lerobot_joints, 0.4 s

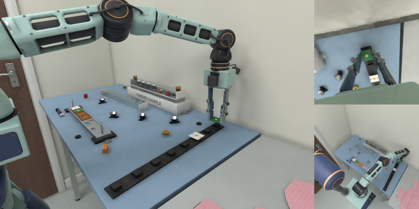R joints 5 75 -39 38 39 74 -32, 695 -195 51, 0 0 -100, 5 -100 0, 39. Torso joints 409. Base. Camera 97 -579 355, 59 73 -34, 77 -64 -4
{"j1.pos": 4.5, "j2.pos": 75.3, "j3.pos": -39.1, "j4.pos": 38.4, "j5.pos": 39.3, "j6.pos": 74.4, "j7.pos": -31.6, "grip.pos": 28, "t1.pos": 409.2, "forward.pos": 0.0, "left.pos": 0.0, "turn_left.pos": 0.0}

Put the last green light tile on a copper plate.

{"j1.pos": -7.6, "j2.pos": 62.5, "j3.pos": -40.3, "j4.pos": 64.7, "j5.pos": 38.9, "j6.pos": 65.4, "j7.pos": -45.5, "grip.pos": 20, "t1.pos": 408.6, "forward.pos": 0.0, "left.pos": 0.0, "turn_left.pos": 0.0}
